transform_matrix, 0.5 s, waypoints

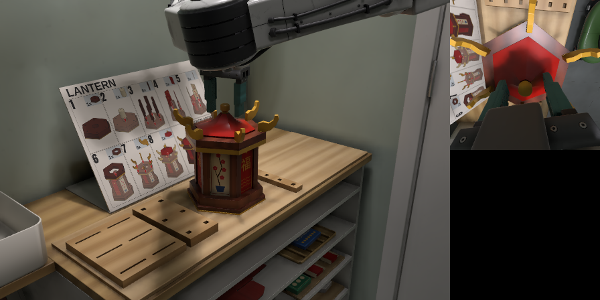R 743 52 226, 0 0 -100, -97 -26 0, 57. Base. Camera 91 784 527, 62 -69 -38, -75 -66 -1
matrix: 0.255 -0.967 0.004 0.743 -0.967 -0.255 -0.003 0.052 0.004 -0.003 -1.000 0.226; gripper: 0.057
base: 0.000 0.000 0.000

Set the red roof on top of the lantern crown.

matrix: 0.255 -0.967 0.005 0.741 -0.967 -0.255 -0.002 0.052 0.003 -0.004 -1.000 0.249; gripper: 0.060
